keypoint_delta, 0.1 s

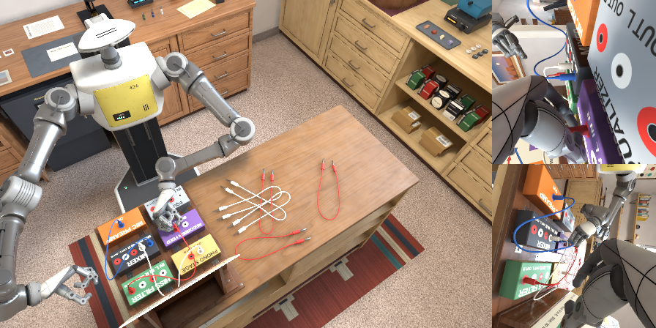R -448 1098 263, 78 59 -20, 25 0 97, 11, tips 16 31 122, 18 71 124, 7 47 80, -11 43 71. L -246 1219 518, 57 58 -58, 66 10 75, 0, tips 18 -38 122, 19 -60 122, 7 -48 68, -11 -47 60. Base. Camera 1288, 1 83 55, 100 -2 0

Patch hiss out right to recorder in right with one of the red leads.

R500501499499499495502499504t500500500i499499500m500500500r500500500 L501509499496500498502501504t501490497i502509496m500500500r500500500 B500500500
